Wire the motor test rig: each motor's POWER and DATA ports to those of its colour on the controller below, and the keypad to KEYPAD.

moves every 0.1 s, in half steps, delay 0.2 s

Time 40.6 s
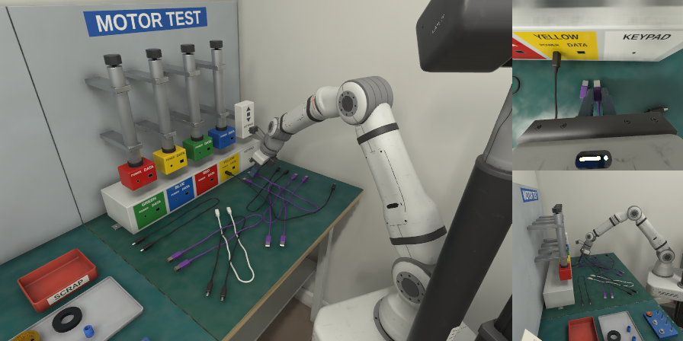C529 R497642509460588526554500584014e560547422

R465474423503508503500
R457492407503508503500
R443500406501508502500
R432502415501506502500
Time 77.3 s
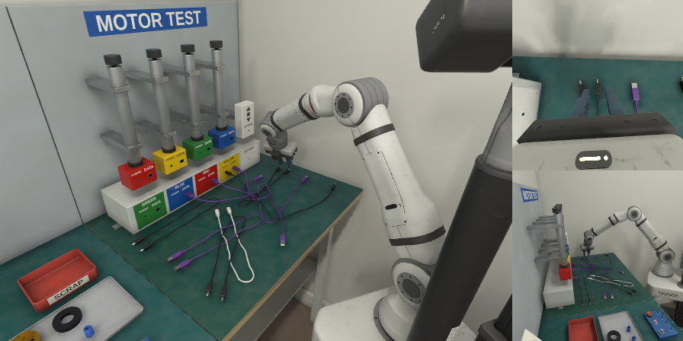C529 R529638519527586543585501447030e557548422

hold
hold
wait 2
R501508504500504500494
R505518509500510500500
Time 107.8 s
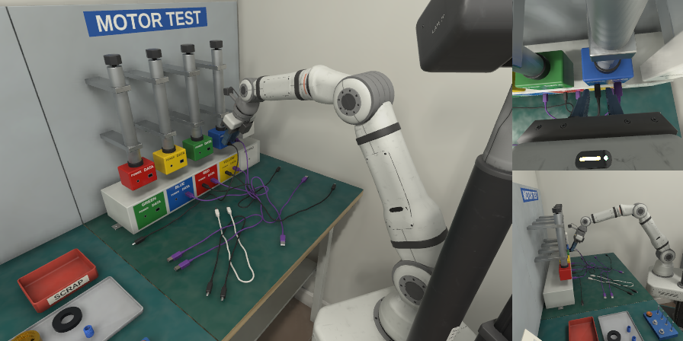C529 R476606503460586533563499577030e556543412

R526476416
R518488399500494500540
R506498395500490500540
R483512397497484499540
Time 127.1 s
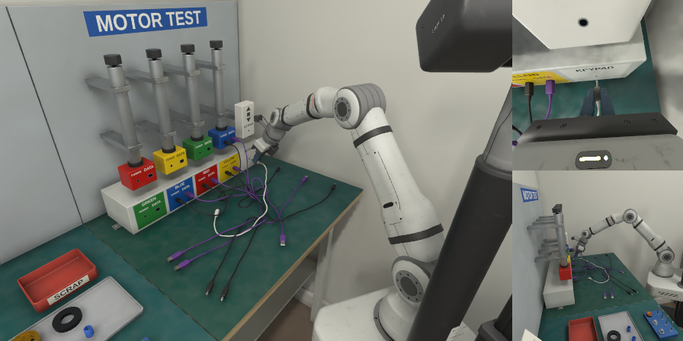C529 R500639527460585533564499577011e560553430

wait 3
R498500501
R495498504
R492498507500498500500
R490500508
R492502507
R491500505
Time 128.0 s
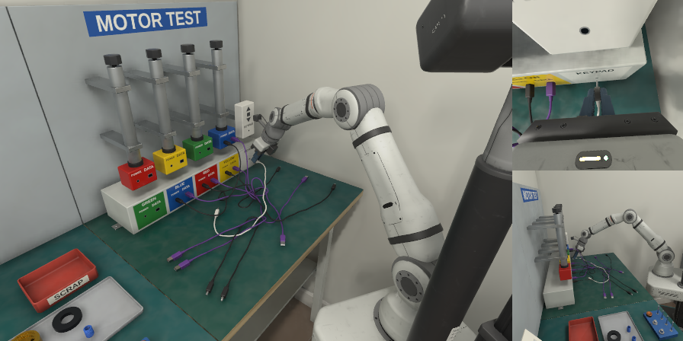C529 R499638528460585533563499577011e560554431

R489498506
R488498509
R488498509
R488498509
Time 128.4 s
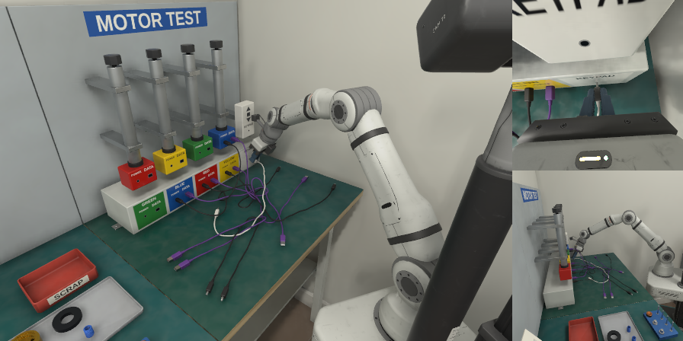C529 R497639529460586533563499578011e559555432

R486498509
R483498513
hold
hold
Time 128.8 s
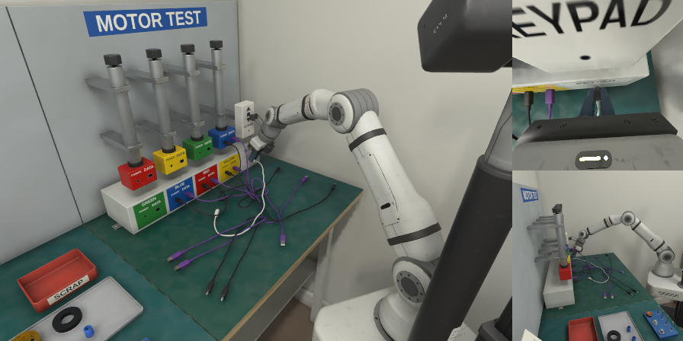C529 R496639530461586532563499578011e558557433

R494498502
R499498498
R501498497
hold
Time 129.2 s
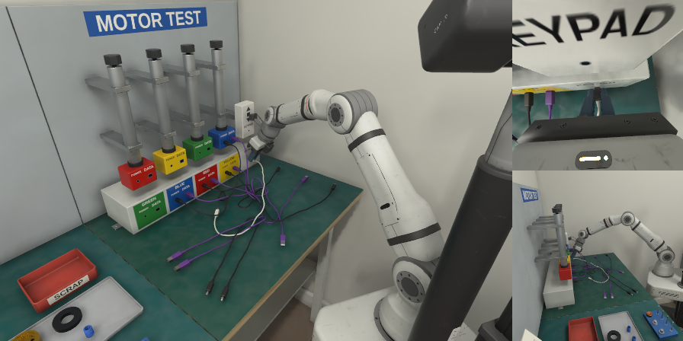C529 R495639530461586532563499578011e557557433

hold
R501498497500500500519
hold
hold
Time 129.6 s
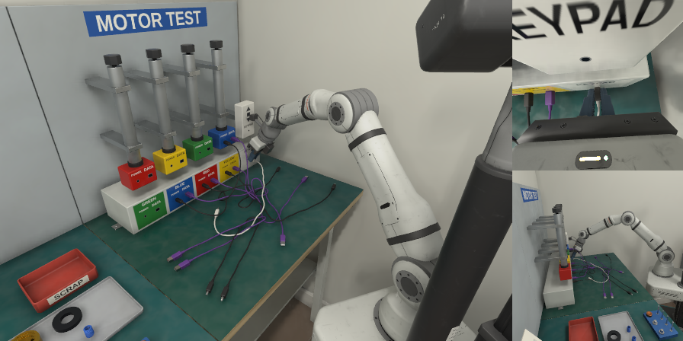C529 R495639530460585533563499578011e558557433

hold
hold
hold
R504494499
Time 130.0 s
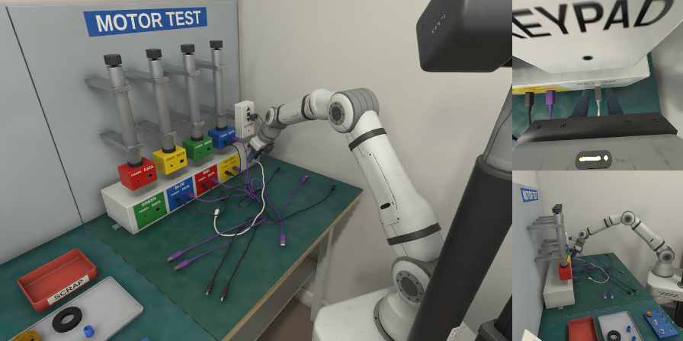C529 R495638530460585533563499578030e558556432

R509486495
R513468489
R516448485
R514428486
R511416489
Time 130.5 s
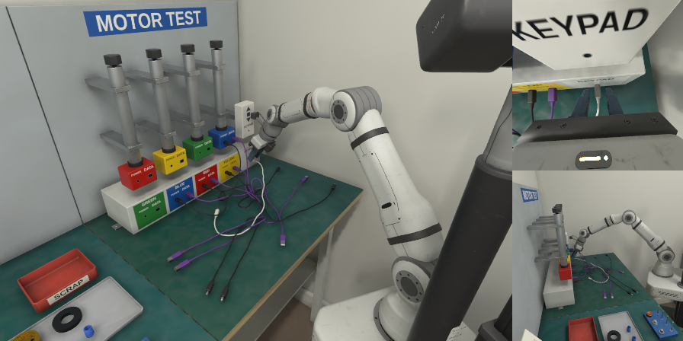C529 R497635529460585533563499578030e559554431

R504410483500492500500
R501412468500482500500
R497416448500472500500
R496424427499460498500
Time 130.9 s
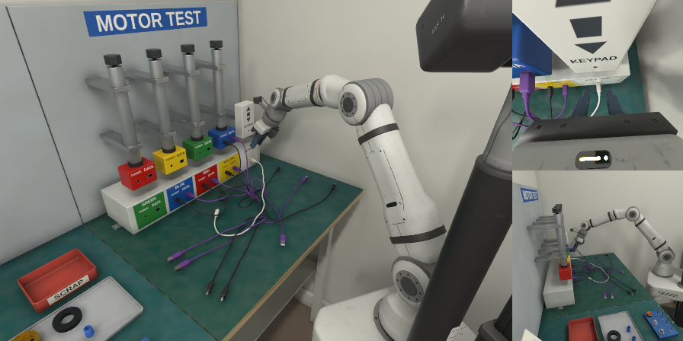C529 R499619526459585533562499579030e563548425

R489440412497452499500
R478460406498450501500
R464484403500448500500
R451502399499448498500
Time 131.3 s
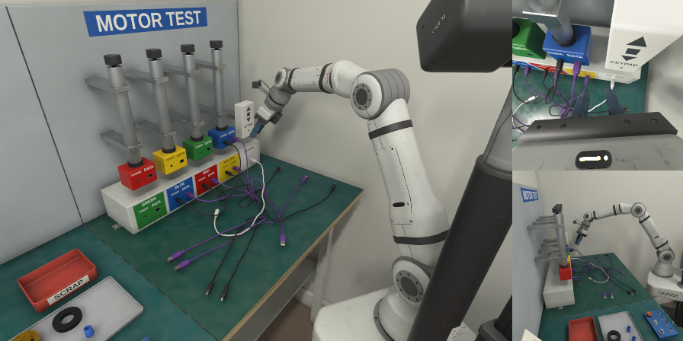C529 R498603512453586521539499592030e566542417

R444514397497448499500
R444516397497448499500
R444516397500448500500
R445516399500450500500
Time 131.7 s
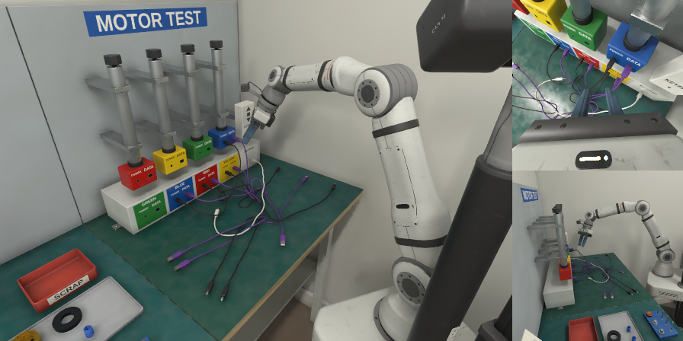C529 R489602491449586502502499600030e565538410

R447518398500450500500
R447516398499448498500
R449518397499450498500
R450522401498456501500
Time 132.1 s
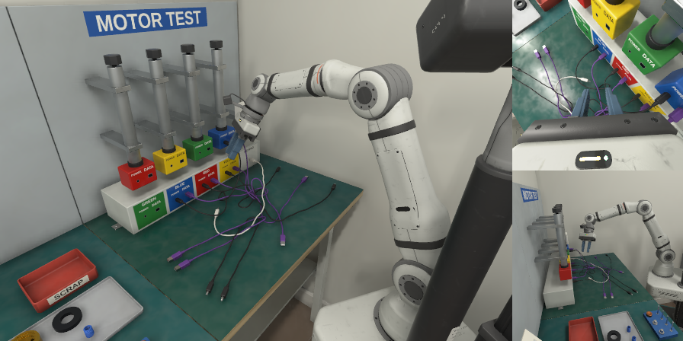C529 R479605472452586486470499595030e561538406

R452528405498466501500
R452536407500476500500
R455544408500486500500
R457546409500492500500
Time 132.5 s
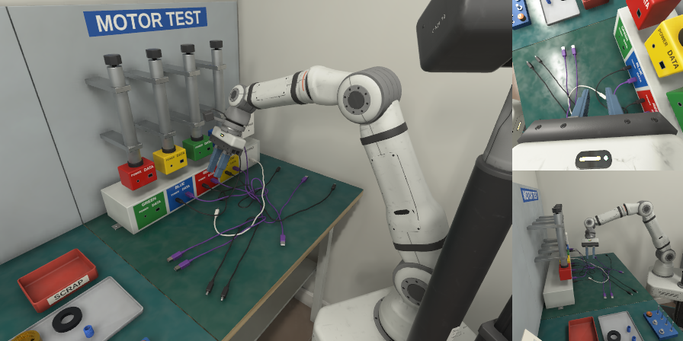C529 R467611448461587469438499578030e554539403

R456548412500494500500
R456550410
R456550412498496501500
R460550415498496501500
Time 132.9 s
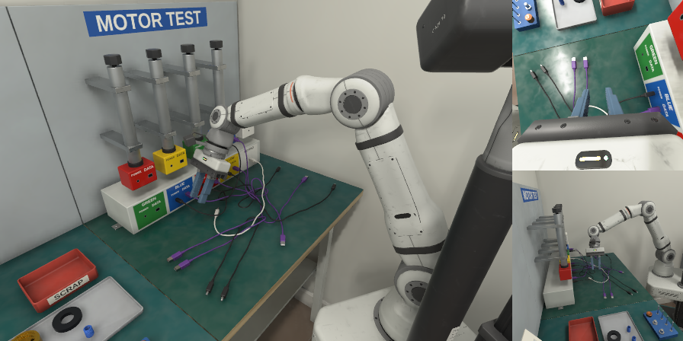C529 R457620429464587467432499573030e550539397

R464552428500496500500
R473552444500496500500
R483544466
R493534486
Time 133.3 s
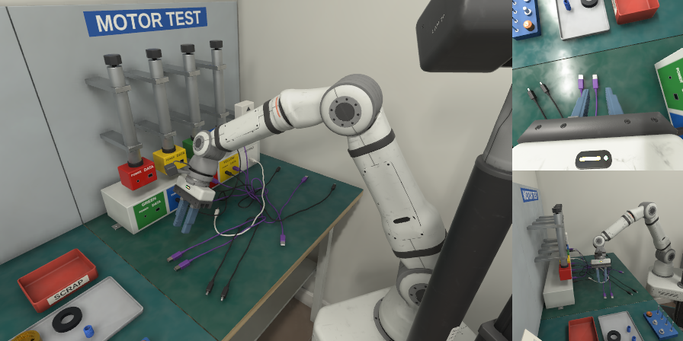C529 R449632412465587465429500571030e543541393

R499520496
R500508500
hold
hold
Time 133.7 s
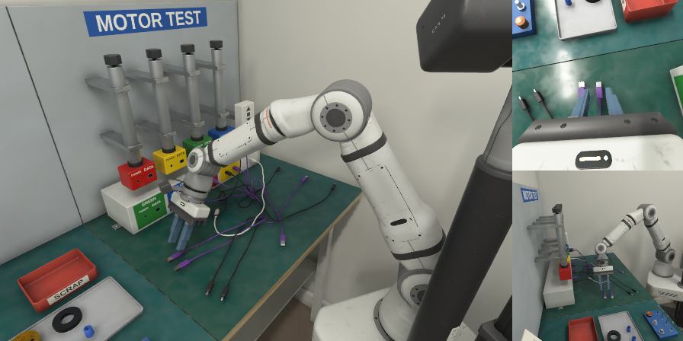C529 R446639407465587465429500570030e540543392

hold
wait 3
R500508500
R498516501
R496530500
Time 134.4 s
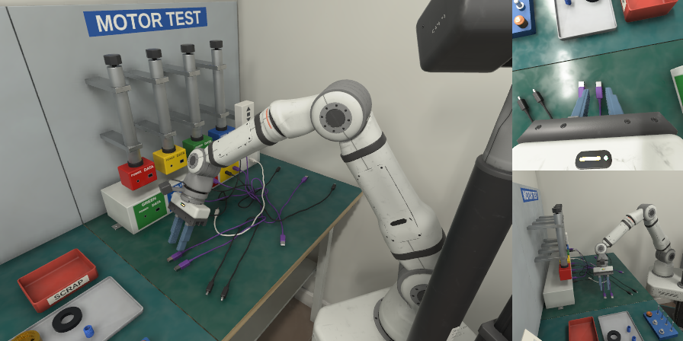C529 R446639407465587465429500570030e540543392

R495536498
R497534497501502502500
R497522499
R500512500
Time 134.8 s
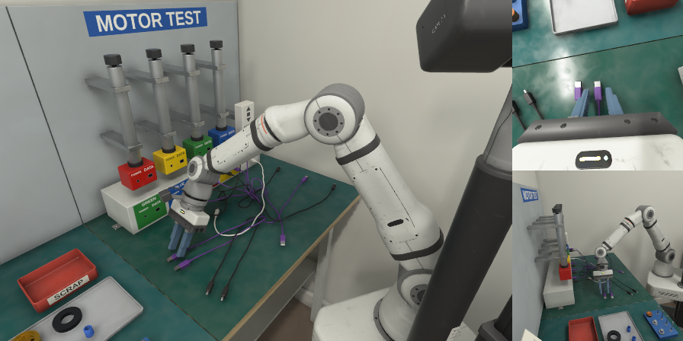C529 R445646407465587465429500570030e537545393

hold
hold
R500498500500500500470
hold
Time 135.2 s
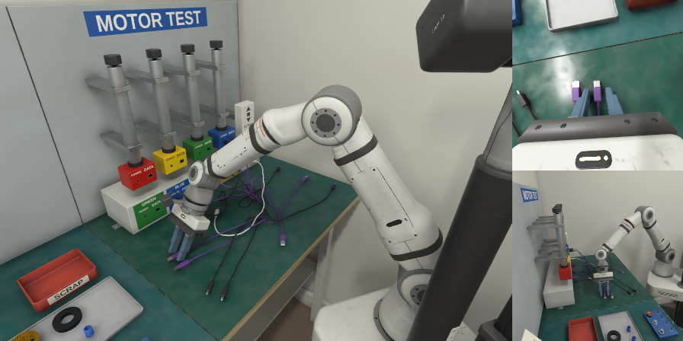C529 R445648407464586465429499571030e536546394

hold
hold
hold
hold
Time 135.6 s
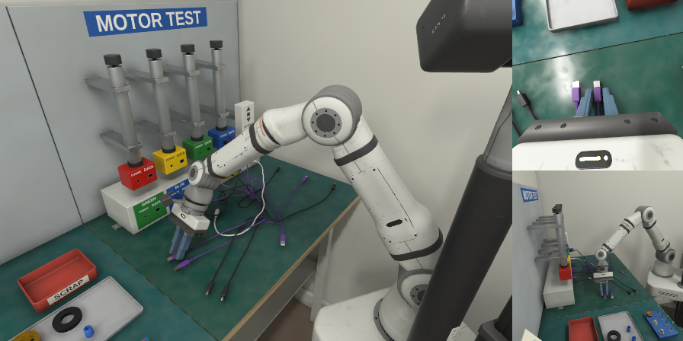C529 R445648407464586465429499571019e536546394

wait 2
R500486500
R500470500
R501448502500502500500
R499432503500504500500
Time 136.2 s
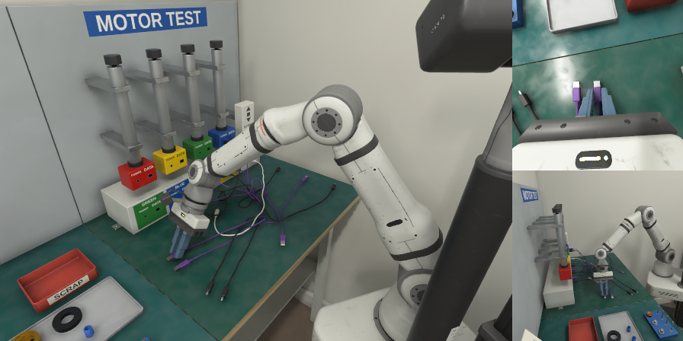C529 R445646407464586465429499571014e536545394

R495434510500514500500
R489450521500528500500
R484474536500544500500
R481488546500556500500
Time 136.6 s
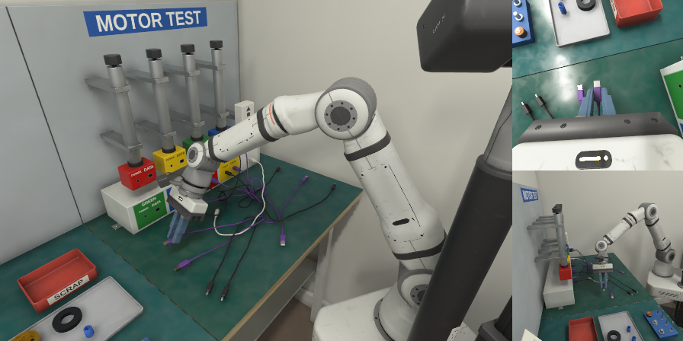C529 R445635408462586467433499574014e541541391

R478498549498562501500
R478500549501562502500
R480500550501562502500
R480498550501562502500
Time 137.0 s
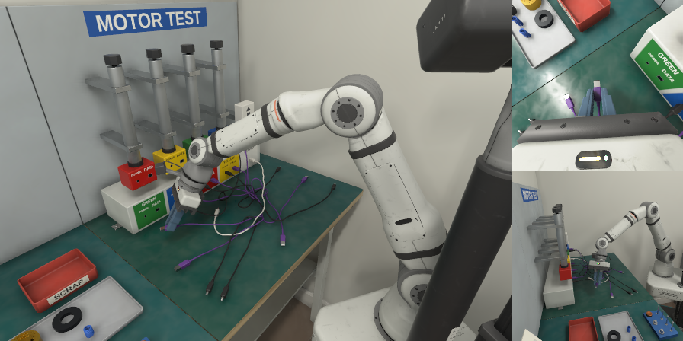C529 R440631418451586485470500595014e544540390

R481498552500562500500
R482500549500564500500
R484500549501564502500
R484500549501562502500
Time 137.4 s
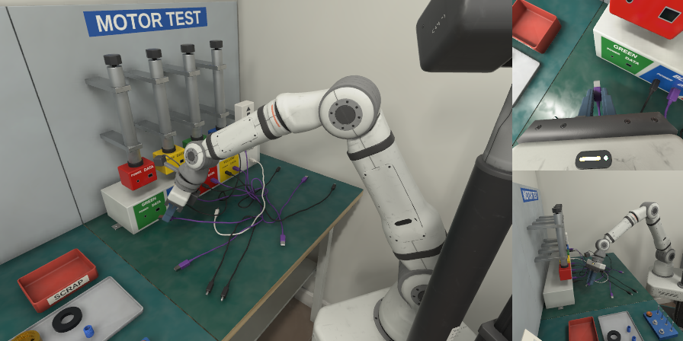C529 R436631429449586508514500599014e543540390

R485504546501556502500
R486514542500548500500
R486524531500532500500
R487532522500518500500
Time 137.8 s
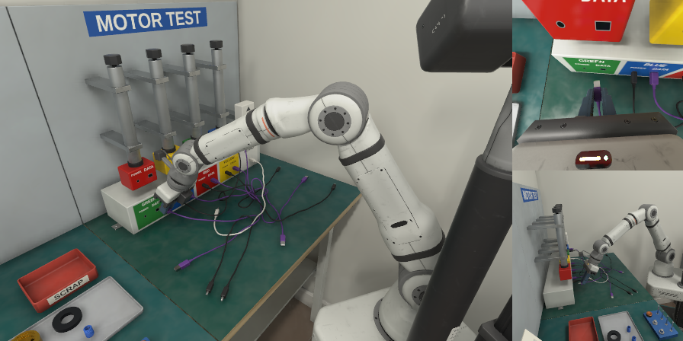C529 R433632438456585528554500584014e538543389

R490528512
R494520507
R497510503
hold
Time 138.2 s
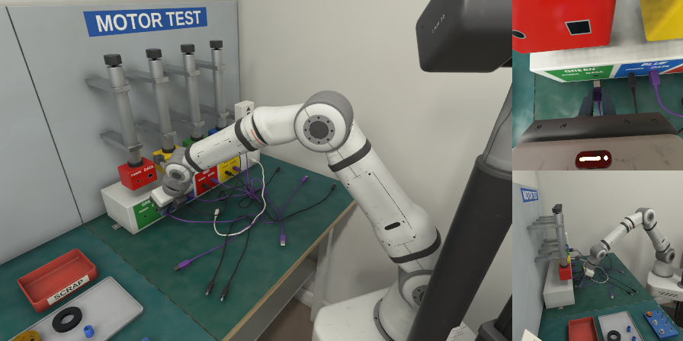C529 R430637442460585533563500578014e532548391

hold
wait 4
R498500501
R494500502
R491500504
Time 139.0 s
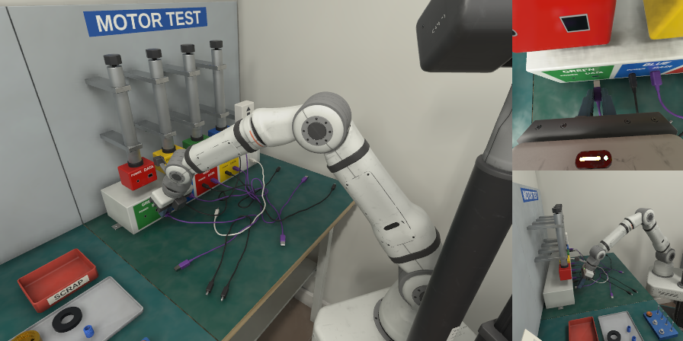C529 R430638443460585533563500578014e531548392

R489500506
R490500508
R492500507
R492500507
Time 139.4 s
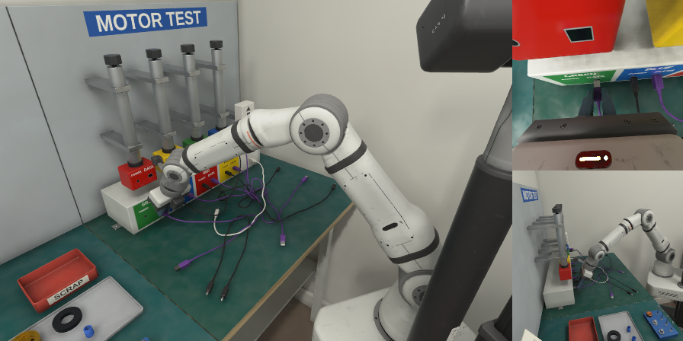C529 R428638444460585533563500578014e530549392

R490498508
R489498511
R488498509
R487498511
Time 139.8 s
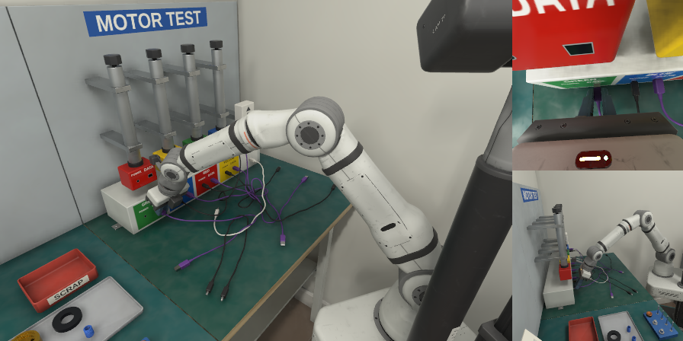C529 R426639445460586533563500578014e528551393

R485498512
hold
hold
R497498503503500503500
